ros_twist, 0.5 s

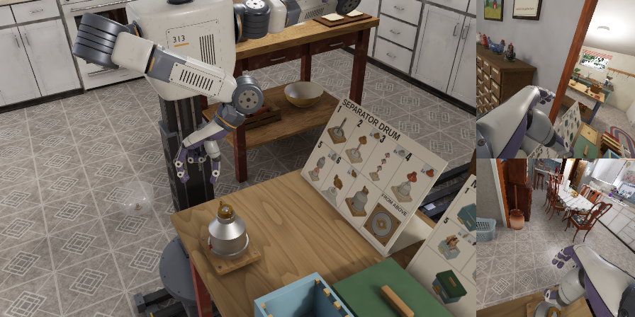R 518 -162 303, 26 -21 -94, -58 -81 2, 52, tips 15 13 125, 23 80 125, 6 80 125, -10 40 66, -21 39 59. L 390 330 613, 78 -35 -53, -53 -81 -24, 96, tips 15 12 123, 21 -106 124, 4 -106 125, -13 -107 122, -28 -104 102. Camera 1282 -403 913, -74 33 -58, 44 90 -5

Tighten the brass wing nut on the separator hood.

finished: true
